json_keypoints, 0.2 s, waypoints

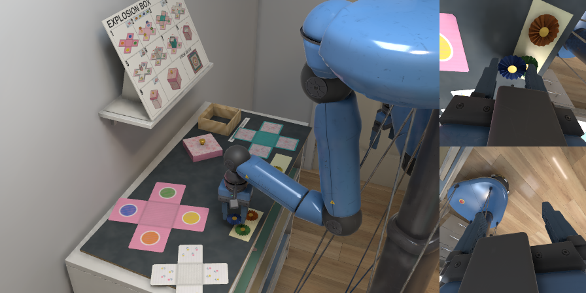R 289 -368 967, 0 0 -100, 0 -100 0, 94. L 287 297 926, 1 0 -100, -75 -66 0, 47. Base. Camera -508 871 1881, 68 -44 -58, -54 -84 1
{"right": {"points": [288.8, -367.5, 1086.9, 288.8, -310.7, 966.7, 288.8, -424.7, 967.0]}, "left": {"points": [286.6, 297.2, 1046.3, 262.1, 274.6, 926.2, 312.4, 318.8, 926.3]}, "base": [0.0, 0.0, 0.000]}

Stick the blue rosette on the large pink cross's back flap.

{"right": {"points": [289.5, -369.2, 1086.1, 289.5, -312.2, 966.1, 289.5, -426.2, 966.1]}, "left": {"points": [288.0, 295.1, 1046.0, 263.4, 273.8, 926.0, 312.4, 316.3, 926.0]}, "base": [-6.0, 10.2, 0.005]}
